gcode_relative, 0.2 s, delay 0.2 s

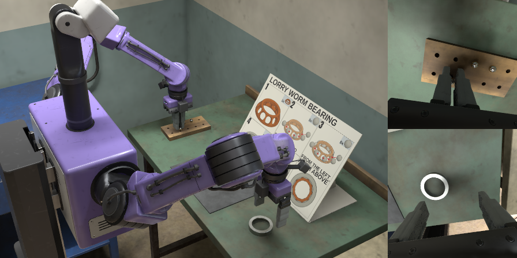R 461 -253 964, 0 0 -100, 1 -100 0, 87. L 492 340 897, 0 0 -100, 100 1 0, 11. Base. Camera -204 -1033 1911, 40 73 -56, 87 -49 -1

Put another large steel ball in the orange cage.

T2 G91 G1 X-0.8 Y-44.7 Z6.6 A0.0 B0.0 C0.0 S8.3
